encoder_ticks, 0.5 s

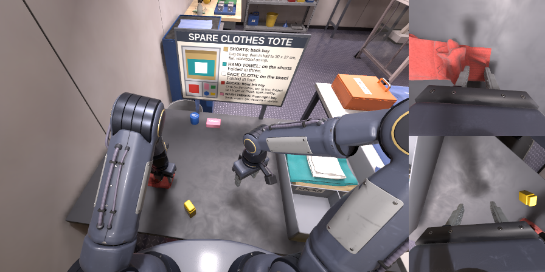R joints -12 23 2 121 -29 45 8, 370 -151 182, 0 0 -100, -48 88 0, 62. L joints -27 60 -37 105 28 26 146, 452 180 23, 0 0 -100, -23 -97 0, 35. Torso joints 573. Base. Head 0 49. Camera 51 0 784, 66 0 -75, 0 -100 0
1907,2311,2067,3421,1715,2560,2138,62,1741,2733,1624,3240,2369,2341,3712,35,573,0,0,2048,2048,2602

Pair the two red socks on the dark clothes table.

1907,2312,2067,3420,1716,2561,2137,62,1758,2746,1634,3234,2374,2327,3702,28,573,0,0,2048,2049,2601
